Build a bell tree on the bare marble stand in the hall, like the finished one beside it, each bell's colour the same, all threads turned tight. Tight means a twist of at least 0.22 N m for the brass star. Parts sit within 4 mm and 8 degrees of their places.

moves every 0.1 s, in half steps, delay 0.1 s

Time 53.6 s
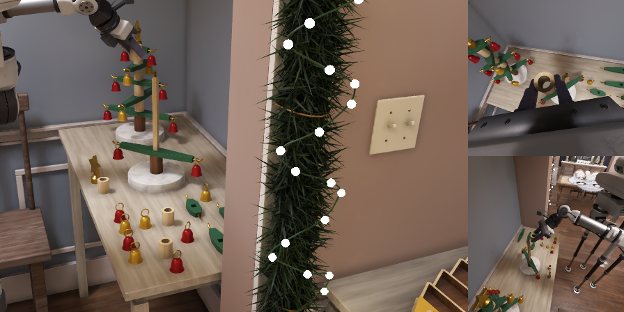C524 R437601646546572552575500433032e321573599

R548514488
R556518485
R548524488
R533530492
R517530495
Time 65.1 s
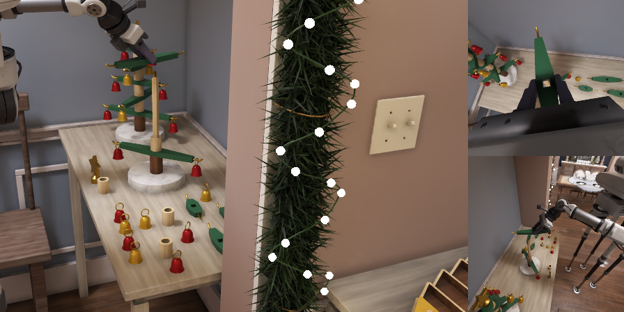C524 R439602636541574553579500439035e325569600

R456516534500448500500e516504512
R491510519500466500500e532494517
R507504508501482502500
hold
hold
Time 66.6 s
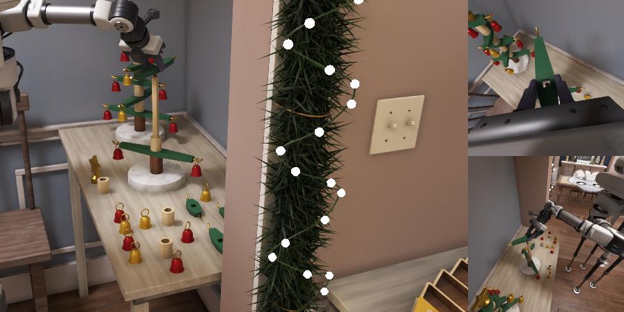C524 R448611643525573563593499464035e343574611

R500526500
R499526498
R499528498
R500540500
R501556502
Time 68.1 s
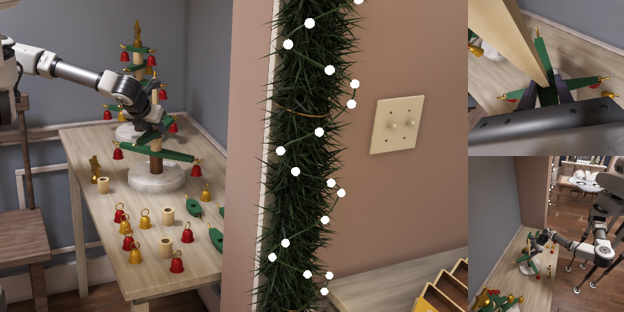C524 R448660643525573563593500464035e345597616

hold
R501502502500500500500
hold
R500502500
hold
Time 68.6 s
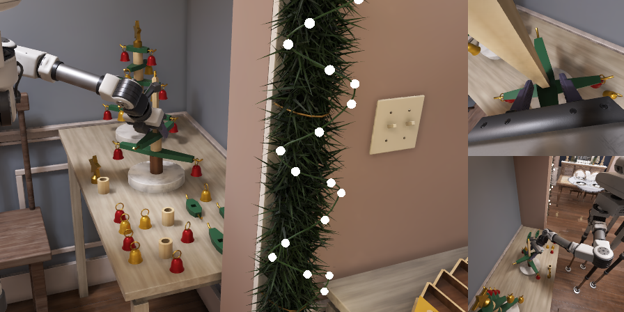C524 R448661643525573563593500464052e346597616

hold
hold
R497488490
R495474476
R497458457496500501500
R507448441492500502500e515464502
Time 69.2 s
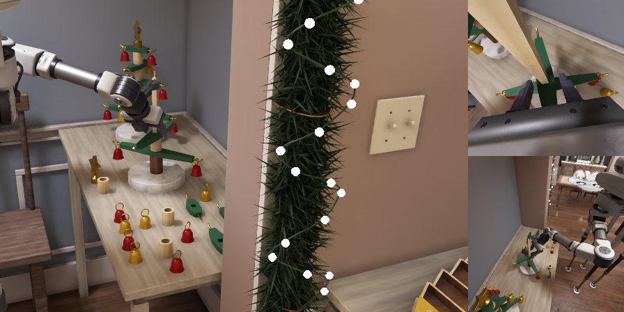C524 R447656638525574562593499464052e345595616

R532456438489500505500
R556474442485502507500
R578496445480506508500
R593516447476514511504
R598538443471524515500
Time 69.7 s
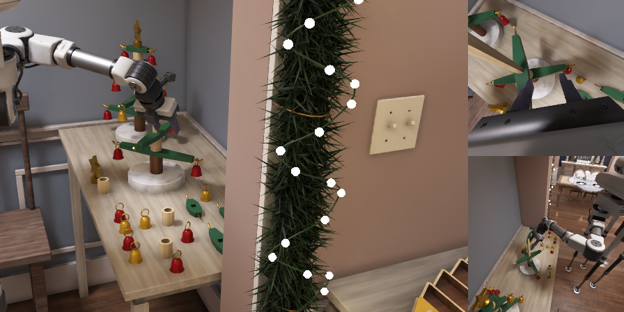C524 R463651623522584549591500459052e364592620

R598558443466532519500
R588580459468534518500
R575594479475534516500
R555594496484526511500
R537584504491518505500
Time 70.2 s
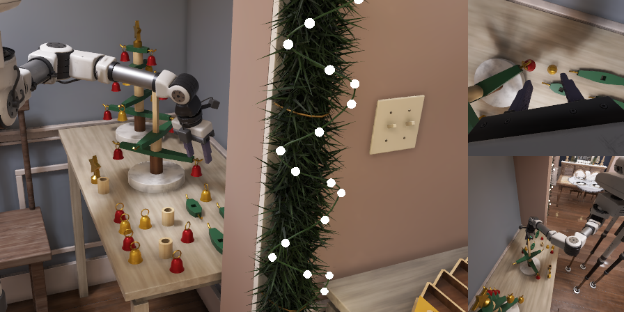C524 R486674614517596520576500435056e386603620

R521564506496512501500
R509544503500508500500
R502522501
hold
hold
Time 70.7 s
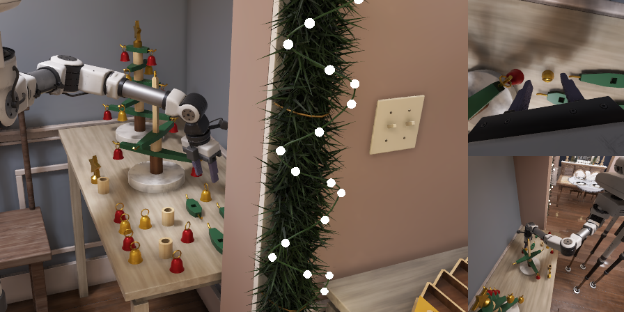C524 R487682615518597519572500431056e389609619

hold
R500512500
R500528500500502500500
R499548498
R499558498
R500552500
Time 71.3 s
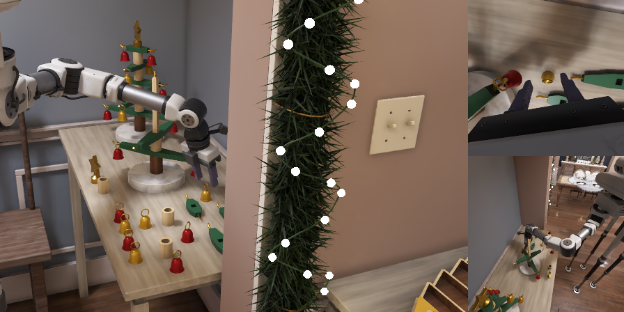C524 R487690614518597518572500430056e390614618

R500540500
R500528500
R500520500
hold
hold
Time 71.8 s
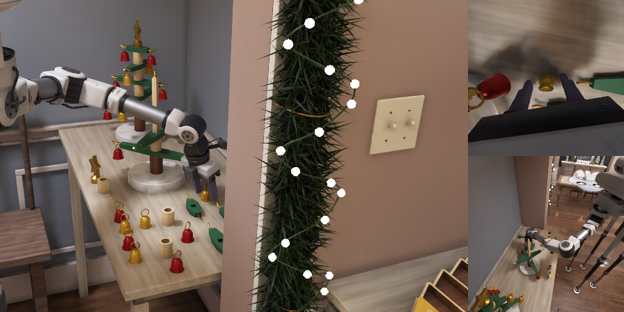C524 R487698615518597518572500430056e390617617

R500500500
R500500500500500500460
R500500500500500500460
R500500500500500500460
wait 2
R500500500500500500460
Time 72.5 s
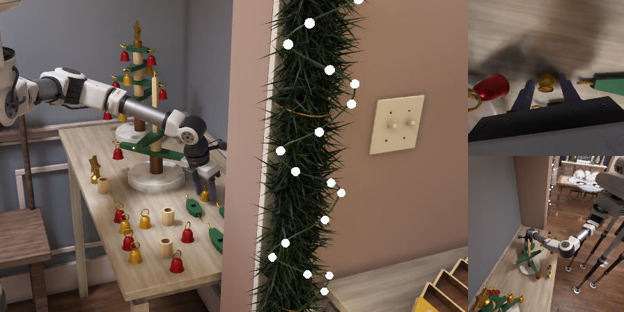C524 R487698614518597518572500430035e390617617

R500500500500500500470
hold
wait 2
R500488500
R497468497
R493444492
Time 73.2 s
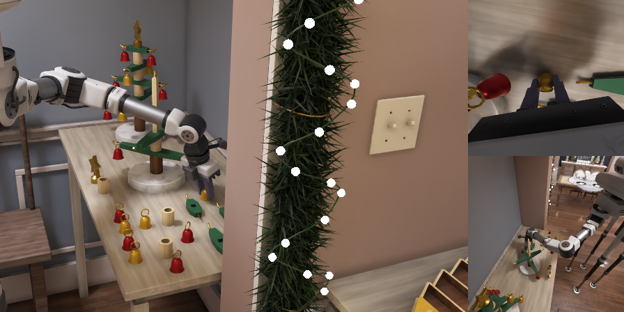C524 R487695614518597519572500430027e390616618

R486428481500496500500
R473422460500486500500
R459426441500474500500
R443430434501462502500
R427436438499454502500
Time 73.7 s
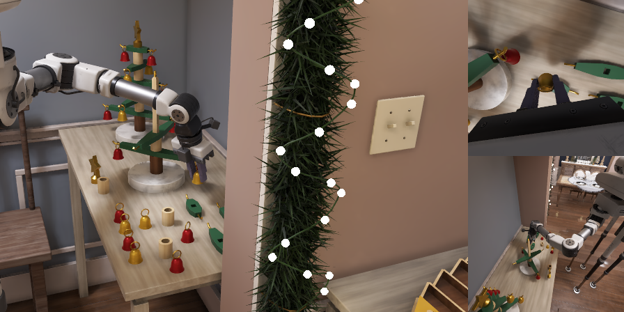C524 R479676603515596522583500444027e385606620

R405450462498454501500
R389464485498458501500
R378476503501466502500
R373486515501472502500
R377494522499476502500
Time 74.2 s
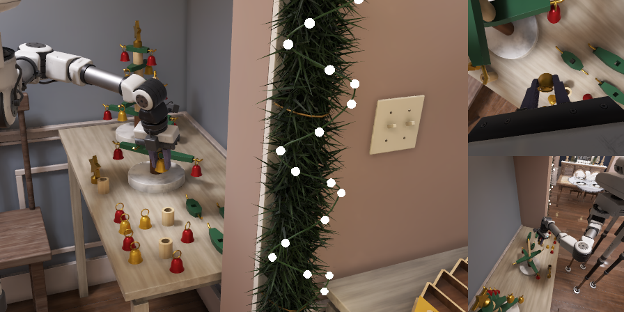C524 R450666599507596526597500475027e363601620

R393498526498478501500
R426502526500482500500
R459506525501488502500
R484504515
hold
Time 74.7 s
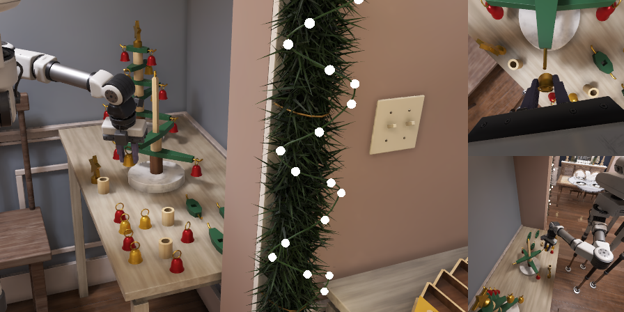C524 R433667605503597526599500488027e345600616

hold
hold
R507504515499500498500
R513508529499502496500
R515510535
R514510531
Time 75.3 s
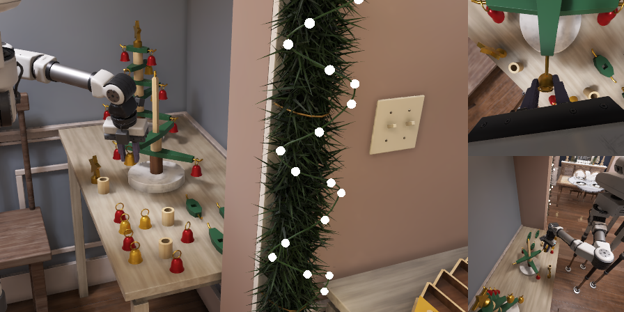C524 R434668609504597525599499487027e344601616

R512508528
R509508524
R508512519
R505514511500500500521
R501510504
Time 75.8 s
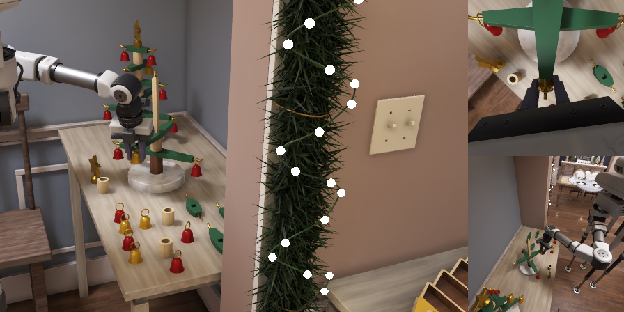C524 R437671615504597525599499487027e346602616

R500504500
hold
hold
hold
hold
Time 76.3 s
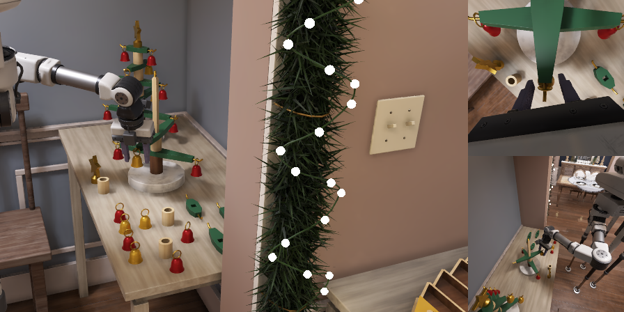C524 R437671615505597525599499487048e346603616

hold
R500488492
R499478482
R498488465500494500500
R499510448498488501497
R506532423494476500500
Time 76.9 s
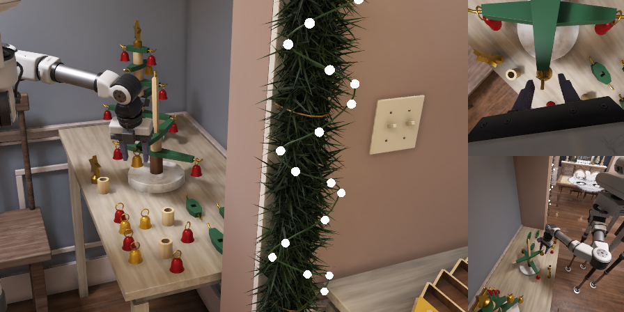C524 R437670608503597525600499492048e348602617

R515540404487464500500
R529526387479448498500
R542510381470438498500
R540518396472442496500e561576494
R531534422477452494500e534572488
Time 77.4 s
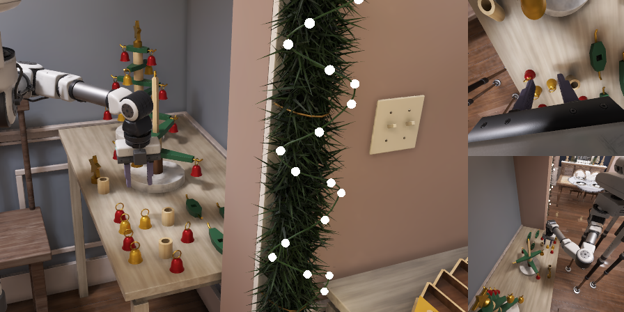C524 R445677578498600504591500540045e365618618

R519538452486470494500
R508532479493486498500
R502518493
hold
hold
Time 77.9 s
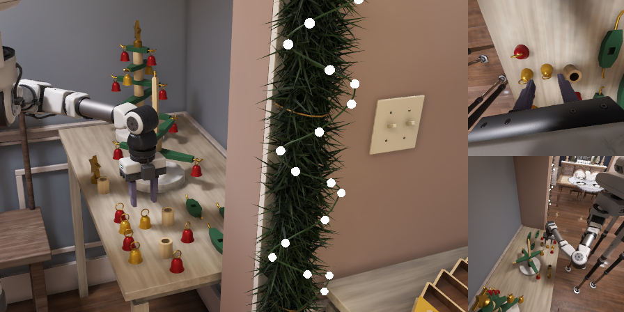C524 R447683574500600500587501550045e367625617

hold
R502512499
R503528497
R505548496
R503558497
R502552499
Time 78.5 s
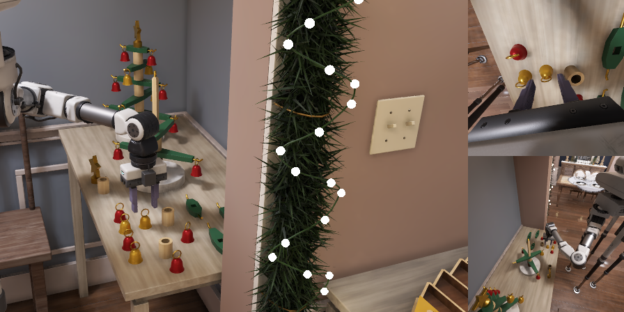C524 R448690573499600500587501549045e368629615

R500538500
R500526500
R500520500
hold
R500504500
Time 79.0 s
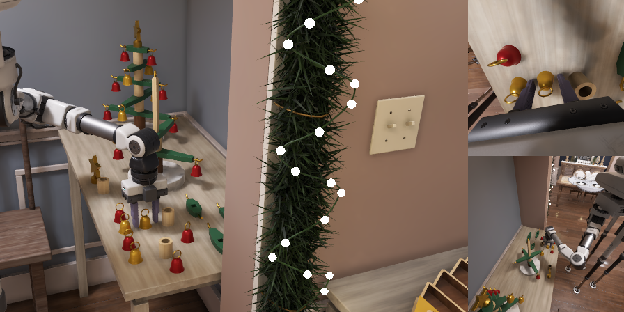C524 R448699573500600500587500549045e368632614

hold
R500500500500500500460
R500500500500500500460
R500500500500500500460
hold
R500500500500500500460
R500500500
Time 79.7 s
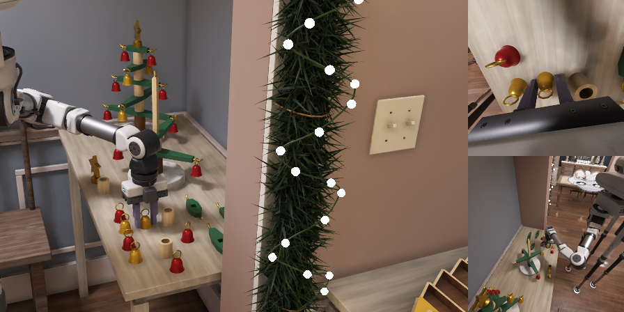C524 R448699573500600500587500549029e368632614

hold
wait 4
R501486502
R500464506
R499430517
R500404527
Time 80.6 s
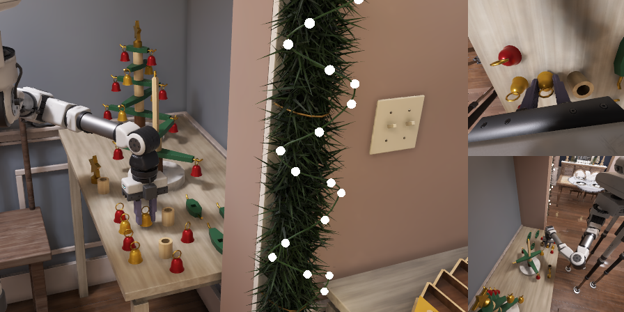C524 R448693574500600500587500549028e367628616

R499394538500506500500
R501394544500514500500
R503392553500528500500
R504390561500542500500e490438509
R508390569500554500500
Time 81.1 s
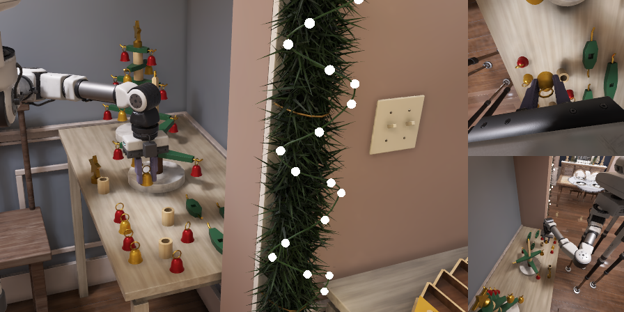C524 R448665586500600500593500536028e364612619

R511390572500562500500
R515394577502570499500
R518400580502576499500e498396499
R525410584502584499500e507396496
R530418587502592499500e517418493
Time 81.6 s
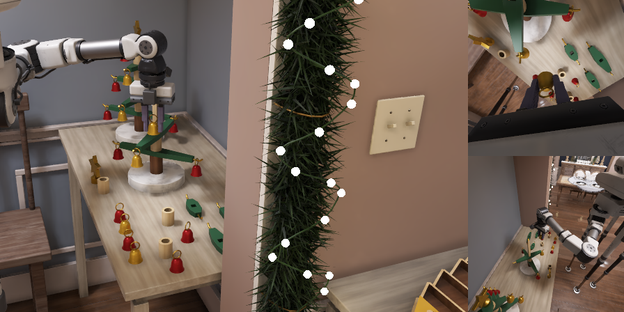C524 R453635609500600500594500467028e364590620

R534436584500596500500e527446494
R535450581500594500500e534464496
R536466577501594498500e538466495
R536478577501596498500e541478496
R536490577502596499500
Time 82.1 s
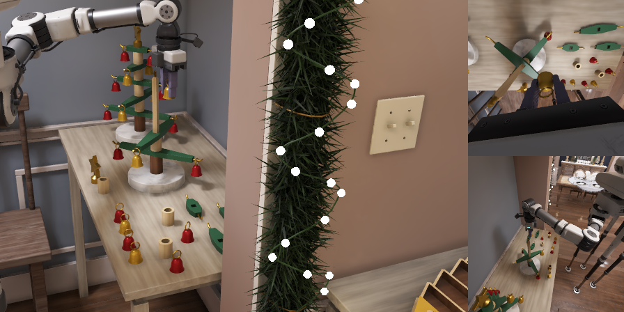C524 R461623628500600499544499410027e373579618

R533502576502596499500
R531516576502596499500
R527524577501594498500
R521536577501594498500
R516548581504596499500
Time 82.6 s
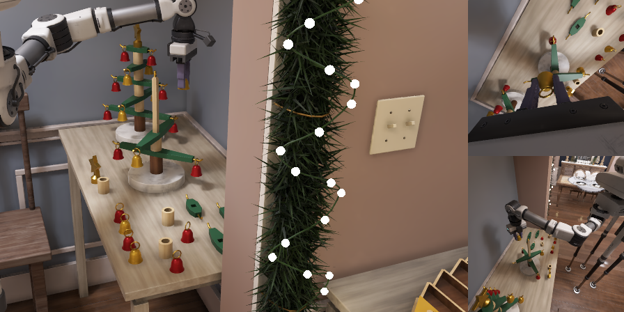C524 R469624648500600499460499408027e386584618

R510560583504596499500
R504570584502596499500
R496582583502594499500
R489590581504594499500
R481598575504594499500
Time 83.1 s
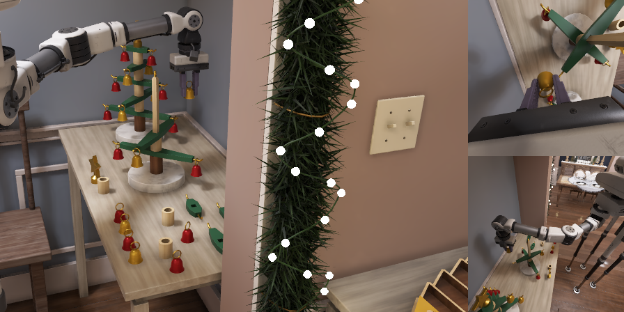C524 R469644672500600499402500480027e399593617

R477598561502590499500
R474584539502572499500
R476564518502552499500
R480542496502528499500
R485526484
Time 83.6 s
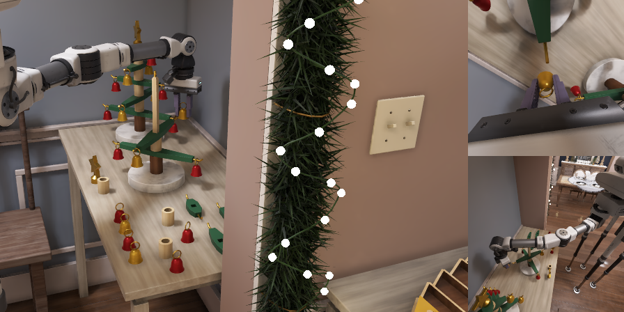C524 R464662681500600500406500535027e399602617

R490514486
hold
hold
hold
R495502489500510500500
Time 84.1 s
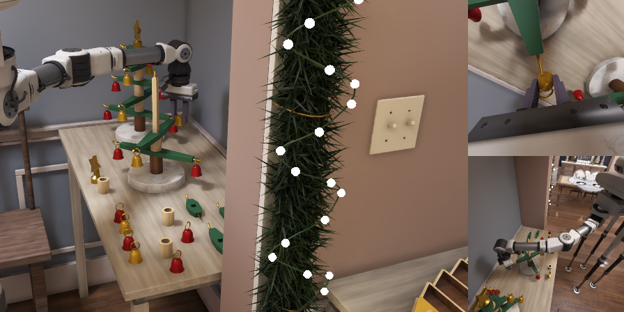C524 R462664679500600500407500536027e395603618

R489506476500520500500
R487510471499518502500
R487510471499510502500
R488510472500504500500
R489508476
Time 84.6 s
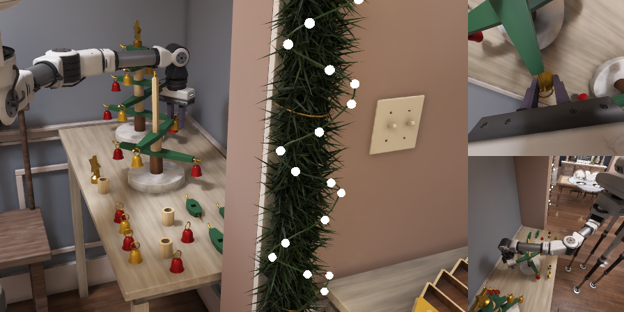C524 R459667672499600500412499547027e385604620

R492512481
R495516485
R498518492
R499516498500500500520
hold
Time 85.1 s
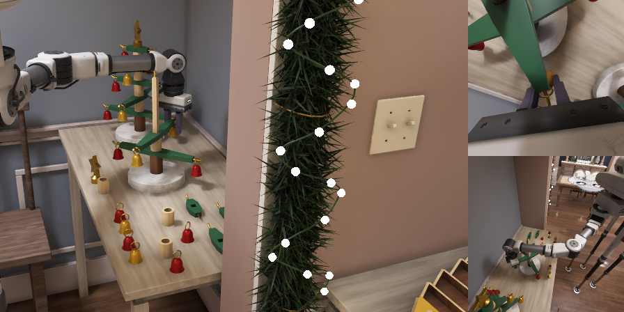C524 R458671669500600500412500547027e382606620

R500502500
hold
hold
R500500500
hold
hold
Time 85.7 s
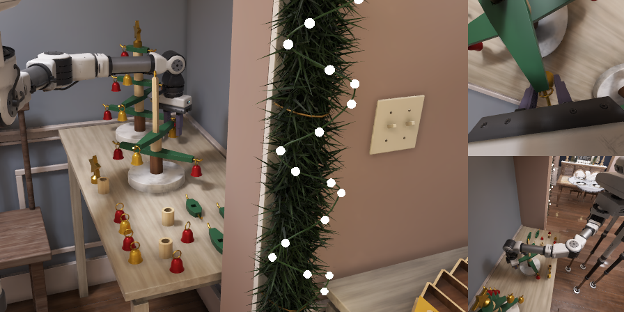C524 R458671669500600500412500547047e382607620

hold
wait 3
R500482500
R501460502
R504426507
R506398513
